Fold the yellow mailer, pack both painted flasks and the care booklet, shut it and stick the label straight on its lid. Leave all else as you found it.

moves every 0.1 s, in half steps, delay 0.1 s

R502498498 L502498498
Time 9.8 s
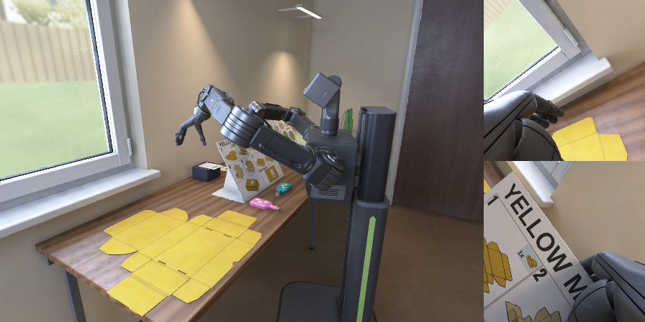C517 R497587589500600500403500523081t513490603i518589604m503589605r489590602l476588586e576558633 L456564514500600500597500477081t513510603i518411604m503410605r489410602l476412586e506536438

R502496498 L502496498
R502490498e498490500 L502490498e498492502
R502478498e498480500 L502478498e498480502
R502466498e498466500 L502466498e498468500
R502456498e498456500 L502456498e500456502
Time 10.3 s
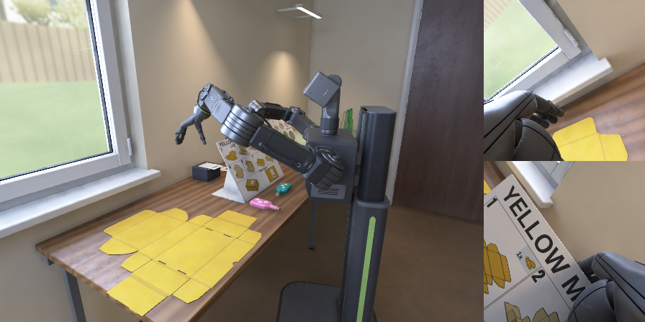C517 R497585589500600500403500523081t513490603i518589604m503589605r489590602l476588586e576555633 L456562514500600500597500477081t513510603i518411604m503410605r489410602l476412586e505533438

R502446498e498448500 L502446498e500450502
R502434498e496442498 L502434498e502444504
R502434498e496442498 L502434498e500444504
R500436498e496442498 L502436498e500444504
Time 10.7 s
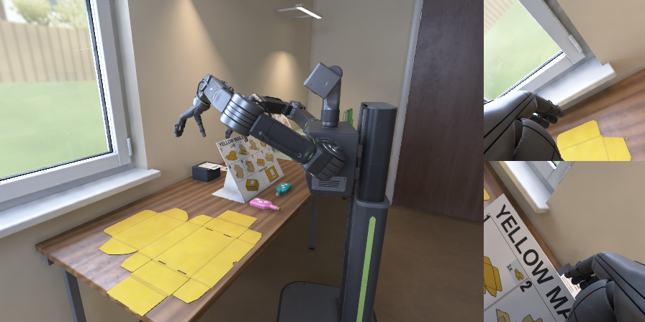C517 R497575589500600500403500523081t513490603i518589604m503589605r489590602l476588586e576546633 L456553514500600500597500477081t513510603i518411604m503410605r489410602l476412586e506524439

R500440498e496444500 L502442498e500446502
R500446498e498446500 L502446498e498448502
R502446498e498448500 L502446498e498448502
R502444498e498446500 L502446498e498448502
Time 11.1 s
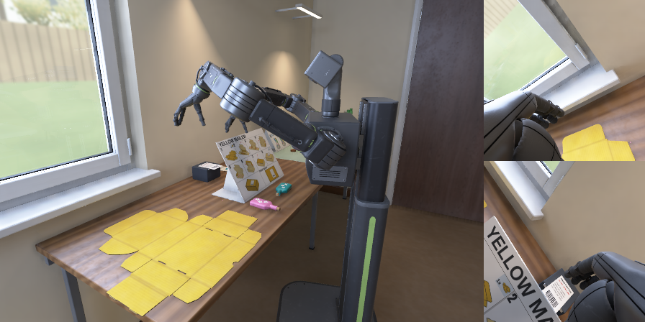C517 R497566589500600500403500523081t513490603i518589604m503589605r489590602l476588586e575537633 L456543514500600500597500477081t513510603i518411604m503410605r489410602l476412586e506515439

R502442498e498446500 L502442498e500446502
R502444498e498446500 L502444498e500448502
R502448498e498448500 L502448496e500448502
R502450498e498450500 L502450496e498450500
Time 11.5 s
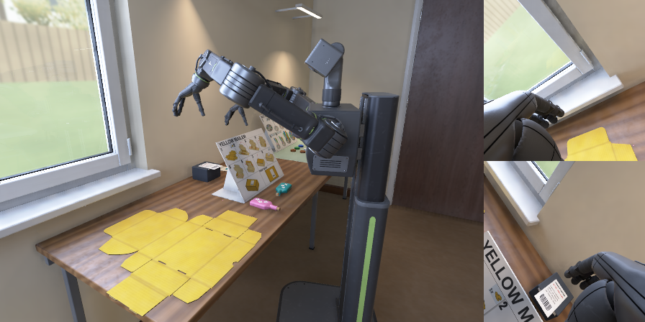C517 R497556589500600500403500523081t513490603i518589604m503589605r489590602l476588586e575528633 L456534514500600500597500477081t513510603i518411604m503410605r489410602l476412586e506506439

R502446498e498448500 L502448498e498448500
R502444498e498444500 L502444498e498446502
R502442498e498442500 L502444498e498446502
R502440498e498442500 L502440498e500444502
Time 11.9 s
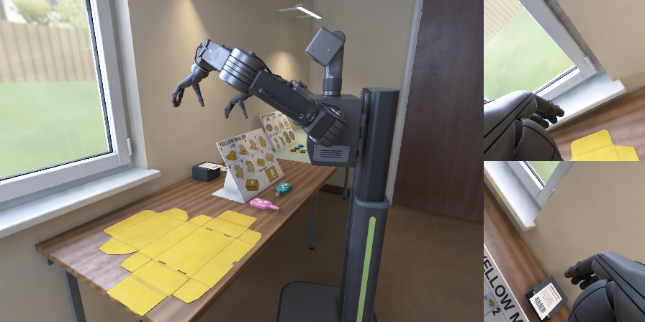C517 R497548589500600500403500523081t513490603i518589604m503589605r489590602l476588586e576519633 L456525514500600500597500477081t513510603i518411604m503410605r489410602l476412586e506497439

R502442498e498444500 L502442498e500446502
R502446498e498446500 L502444498e500448502
R502448498e498448500 L502448498e498450502
R502446498e498448500 L502446498e498448502
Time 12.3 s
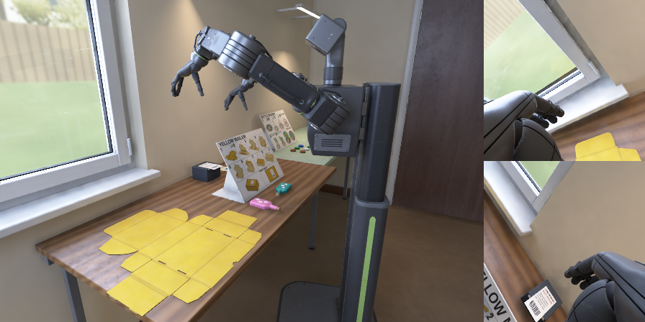C517 R497538589500600500403500523081t513490603i518589604m503589605r489590602l476588586e576510633 L456516514500600500597500477081t513510603i518411604m503410605r489410602l476412586e506488439

R502444498e496446500 L502444498e498446502
R502444498e498444500 L502444496e498446500
R502448496e498444500 L502450496e498448500
R502458496e498450500 L502460496e498452498
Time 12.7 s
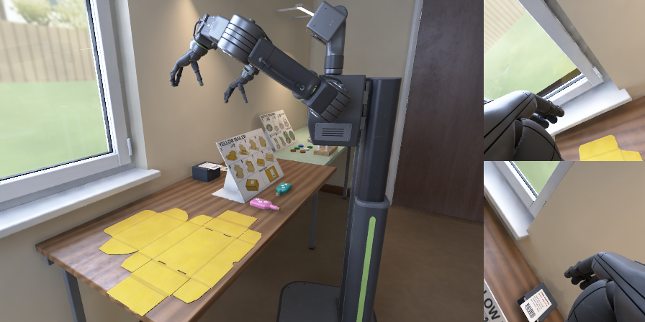C517 R497531589500600500403500523081t513490603i518589604m503589605r489590602l476588586e576503633 L456508514500600500597500477081t513510603i518411604m503410605r489410602l476412586e506481439

R502470496e498464500 L502470498e498464500
R502482498
hold
hold
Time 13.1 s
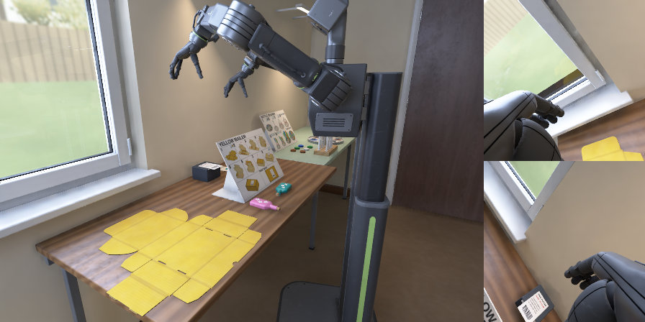C517 R497525589500600500403500523081t513490603i518589604m503589605r489590602l476588586e576496633 L456503514500600500597500477081t513510603i518411604m503410605r489410602l476412586e506474438

hold
hold
B500502499
B502510494
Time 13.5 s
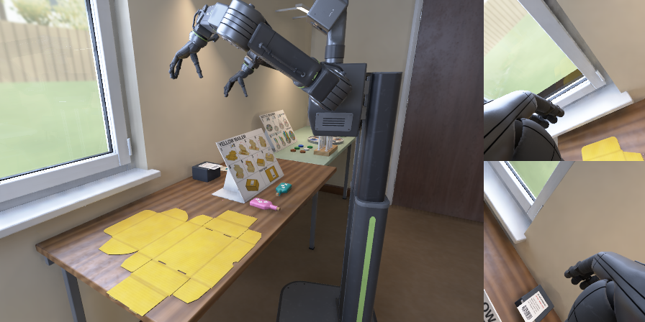C517 R497525589500600500403500523081t513490603i518589604m503589605r489590602l476588586e576496633 L456502514500600500597500477081t513510603i518411604m503410605r489410602l476412586e505474438

B505522487
B508534480
B510545474
B512554469
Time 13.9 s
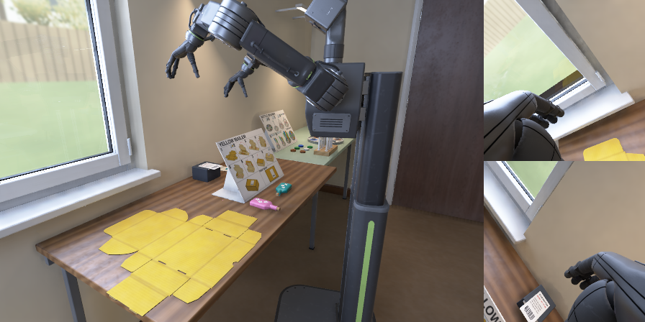C517 R496525583500600500404500528081t513490603i518589604m503589605r489590602l476588586e576496622 L451502510500600500596500472081t513510603i518411604m503410605r489410602l476412586e496474431

B514559465
B515561463
B515560464
B513556467
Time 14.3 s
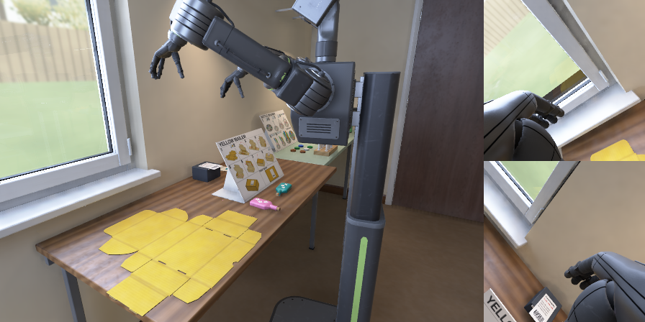C517 R492525569500600500408500538081t513490603i518589604m503589605r489590602l476588586e577496600 L439502501500600500592500462081t513510603i518411604m503410605r489410602l476412586e476474419

B512550471
B509541476
B507530482
B504517490
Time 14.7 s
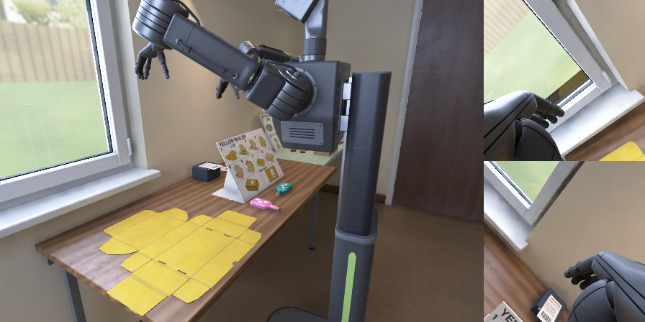C517 R488524559500600500411500545081t513490603i518589604m503589605r489590602l476588586e576496585 L430503495500600500589500455081t513510603i518411604m503410605r489410602l476412586e462474412

B501508495
B499511494
B499522487
B500535479
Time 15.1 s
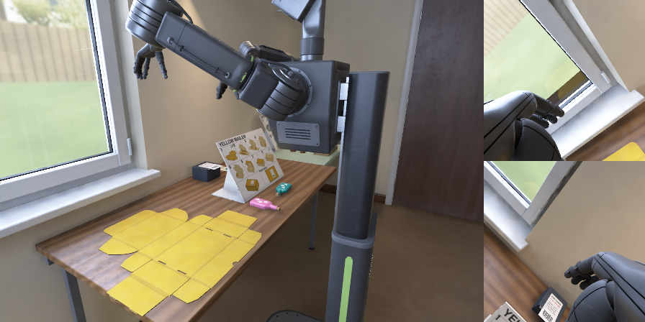C517 R490525559500600499412500547081t513490603i518589604m503589605r489590602l476588586e576496580 L431502497500600499588500453081t513510603i518411604m503410605r489410602l476412586e458474409

B500546473
B500555468
B500560465
R504500502 B500561464
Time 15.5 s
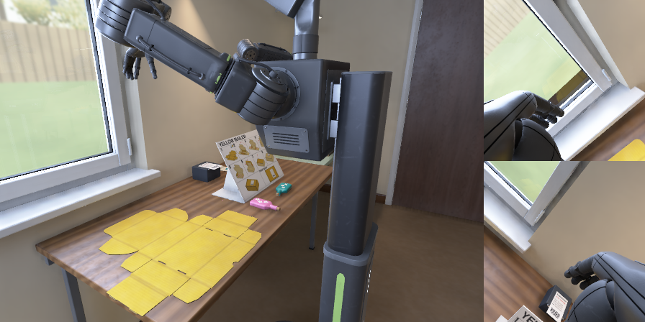C517 R487524543500600500416500555081t513490603i518589604m503589605r489590602l476588586e576496559 L423502486500600500584500445081t513510603i518411604m503410605r489410602l476412586e444474399

B500559465
B500555467
B500548471
B500538477
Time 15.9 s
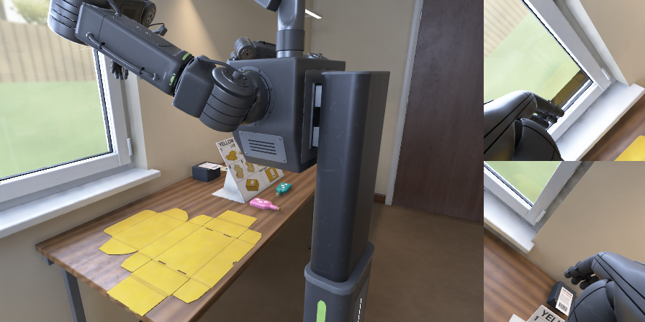C517 R486525530500600500422500563081t513490603i518589604m503589605r489590602l476588586e576496537 L416502480500600500578500437081t513510603i518411604m503410605r489410602l476412586e429474391

B500526485
B499513493
hold
hold
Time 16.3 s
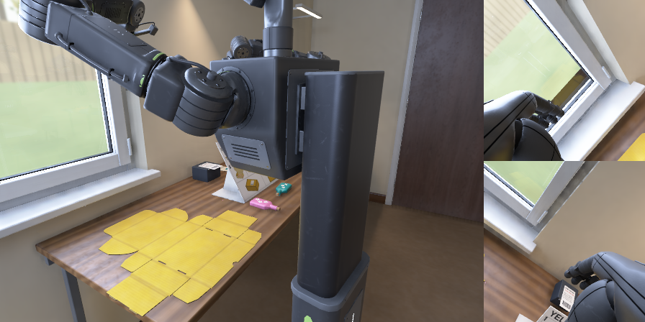C517 R484525526500600500424500565081t513490603i518589604m503589605r489590602l476588586e576496530 L413503478500600500576500435081t513510603i518411604m503410605r489410602l476412586e424474389

hold
hold
hold
hold
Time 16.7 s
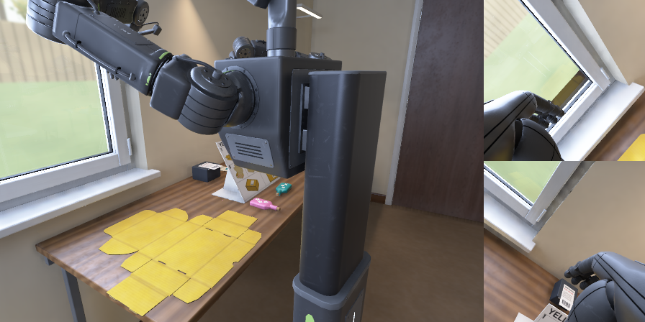C517 R485525527500600500424500565081t513490603i518589604m503589605r489590602l476588586e575496530 L414502479500600500576500435081t513510603i518411604m503410605r489410602l476412586e424474389

hold
hold
hold
L500502498
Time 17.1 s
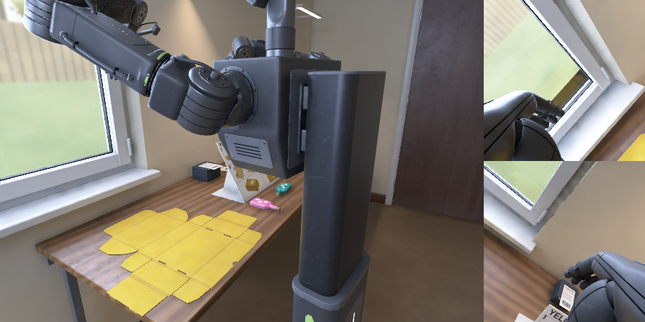C517 R485525527500600500424500565081t513490603i518589604m503589605r489590602l476588586e575496530 L414502479500600500576500435081t513510603i518411604m503410605r489410602l476412586e424474389

L496510500
L492526501498500502500
L489546507496502504500e484532512
L485568510493502505500e478548520
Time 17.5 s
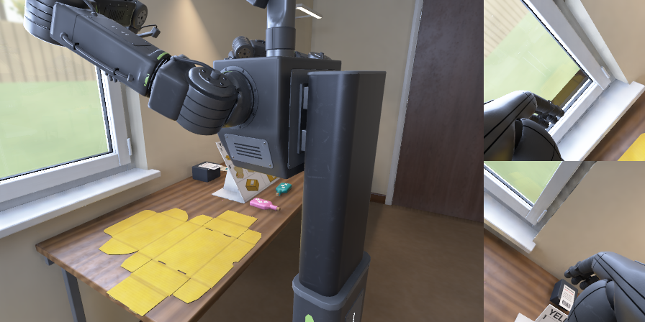C517 R485525527500600500424500565081t513490603i518589604m503589605r489590602l476588586e575496530 L413505479500600499576500435081t513510603i518411604m503410605r489410602l476412586e424475389

L482592516493504505500e473564525
L482612518493504507500e471576525
L484632516493506507500e471590527
L488648515493508509500e471604525
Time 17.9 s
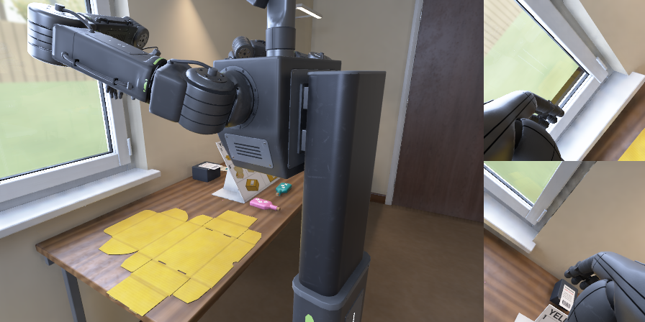C517 R485525527500600500424500565081t513490603i518589604m503589605r489590602l476588586e575496530 L410521482496600495575500433081t513510603i518411604m503410605r489410602l476412586e420484392

L497664512493510509500e475620525
L507678509495510509500e480632518
Re498502502 L520688502497512508500e486648513
L535694496499512506500e498658504
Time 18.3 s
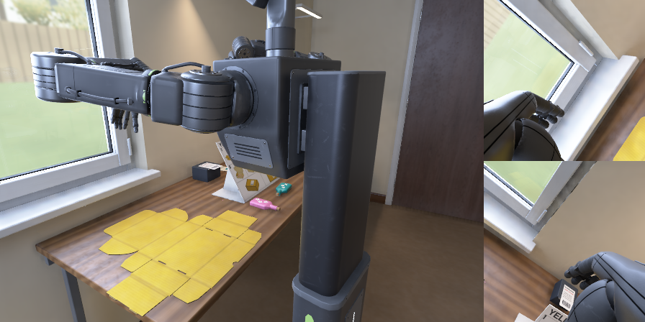C517 R485525527500600500424500565081t513490603i518589604m503589605r489590602l476588586e576496530 L409548484490599491571500430081t513510603i518411604m503410605r489410602l476412586e415502396

L550698486501514506500e509664493
L567696478503514506500e522670480
L580690467507512505500e538672468
L596682457510512503500e553672456
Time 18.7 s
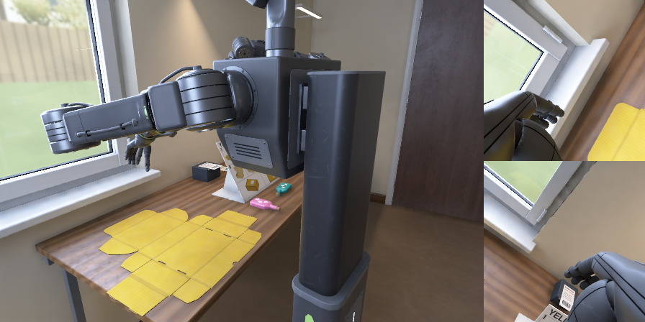C517 R485525527500600500424500565081t513490603i518589604m503589605r489590602l476588586e576496530 L417581483486599492565503424081t513510603i518411604m503410605r489410602l476412586e416529396

L607670446512510501500e569664442
L616654435514506502500e583654429
L621638426516502502500e596640419
L625622416518498502500e605626410
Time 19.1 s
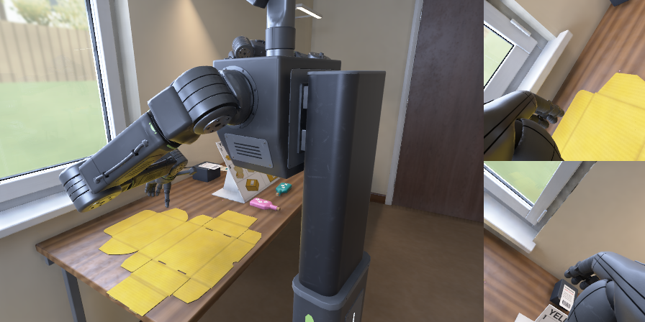C517 R485525527500600500424500565081t513490603i518589604m503589605r489590602l476588586e575496530 L437612473485599500561510422081t513510603i518411604m503410605r489410602l476412586e430563384

L627602410518496502500e614608403
L626582406518494500500e619588397
L622562403516492502500e621568395
L616546401516490502500e621550395
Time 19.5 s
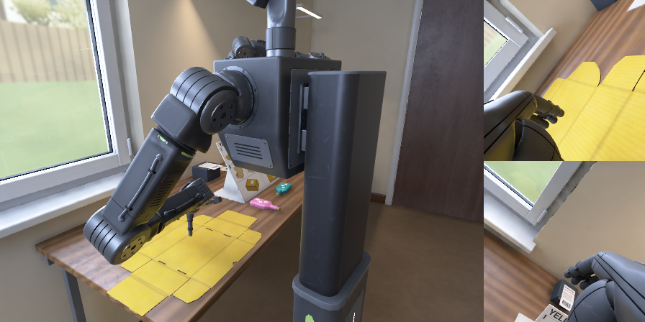C517 R485525527500600500424500565081t513490603i518589604m503589605r489590602l476588586e575496530 L458627458484598510563518425081t513510603i518411604m503410605r489410602l476412586e449579367

L610528404514490504500e618532399
L601514407514490504500e612516404
L593504412512492503500e605504412
L584494417510492503500e594494418
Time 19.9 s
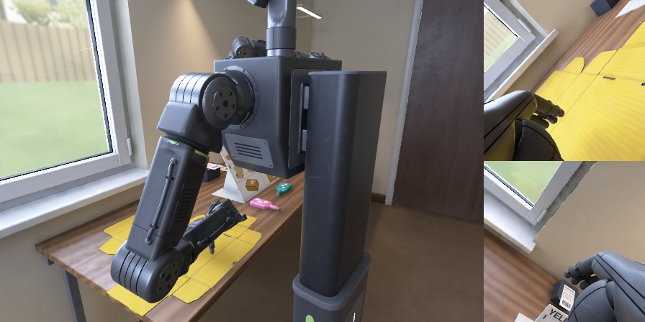C517 R485525527500600500424500565081t513490603i518589604m503589605r489590602l476588586e575496530 L474630445482597516567524430081t513510603i518411604m503410605r489410602l476412586e463583354

L573488426507492505500e585486427
L562484435505492505500e574482438
L551484445504494504500e563480447
L542484454504496504500e551480458
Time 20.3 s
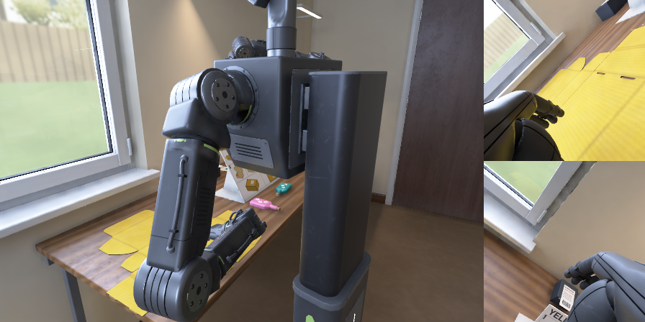C517 R485525527500600500424500565081t513490603i518589604m503589605r489590602l476588586e575496530 L486628433480596520569528434081t513510603i518411604m503410605r489410602l476412586e478581341

L532486464e540482466
L521490474502498502500e527486477
L512494483
hold
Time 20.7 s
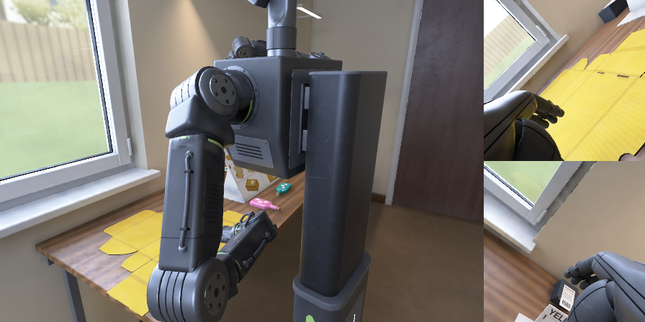C517 R485525527500600500424500565081t513490603i518589604m503589605r489590602l476588586e575496530 L491626427478595521570531435081t513510603i518411604m503410605r489410602l476412586e486578334

L502498496
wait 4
L500500496
hold
hold
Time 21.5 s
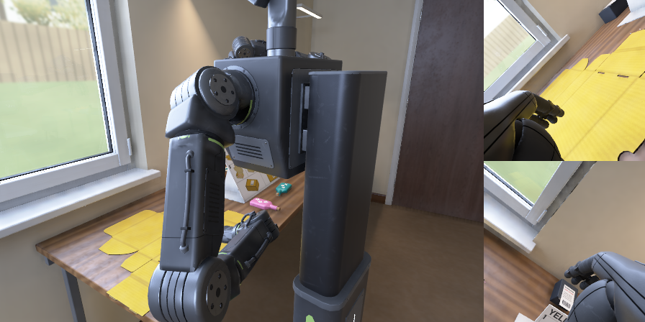C517 R485525527500600500424500565081t513490603i518589604m503589605r489590602l476588586e575496530 L491626427478595521570530435081t513510603i518411604m503410605r489410602l476412586e486577334

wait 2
Lm500503500
Li498500500m500520498r500513501l500504502
Li496500500m501543484r500537494l502524506
Li496500500m502547463r502553471l505549493
Li497500500m501529463r502540455l506549469
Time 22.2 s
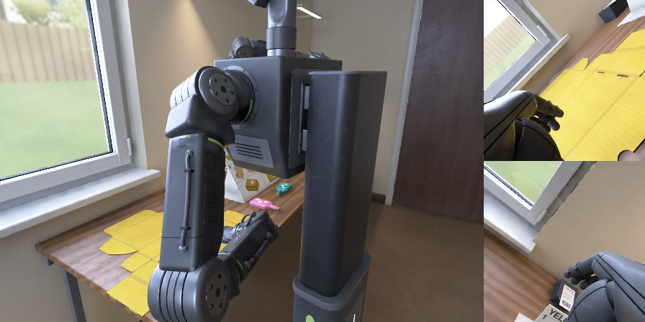C517 R485525527500600500424500565081t513490603i518589604m503589605r489590602l476588586e575496530 L491626426478595521570530435076t513510603i516411604m504433602r489426603l477420589e486577334

Lm501510477r502518462l504528462
Lm500502493l501507474
Lm500501496l500500491
R500500496t500501501i500499501m500498500r500498500l500499501 Lt500499500i500501500r500500498l500500495
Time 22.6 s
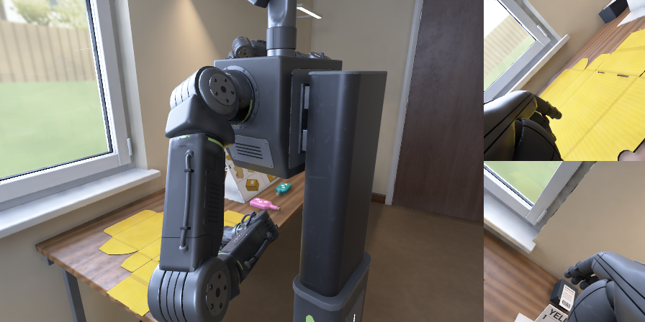C517 R485525527500600500424500565081t513490603i518589604m503589605r489590602l476588586e575496530 L491626427478595521570530435061t513511603i513411604m505463566r492466557l482468554e486577334

R496524481500488500500t500503501m500499500r500496500l500497501e502500498 Lt500493501i500507501
R488554462502472500500t500514503i500493502m500496500 Lt500490499i500511496
R484578446502458500500t500502501i500499500m500497500 Lt500488494i500515489
R481588437502452500500m500498500l500499501 Lt500487487i500511487
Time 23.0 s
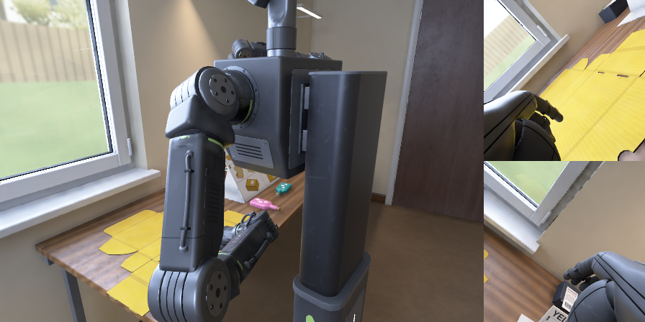C517 R484530524500600500418500558075t513497605i518583606m503587605r489586602l476585587e575498530 L491626427478595521570530435047t513502604i513422603m505463563r492466556l482468550e486578334

R481592435502450500500i500504499 Lt501488494i500505500m500500499r500500499
R481592435502450500500 Lt499501498i499499499r500500499
R481592435500450500500l500501500 Lt499500497i500501497r500499500
R481594435500450500500e475526509 Lt499498500i500504499r500499500
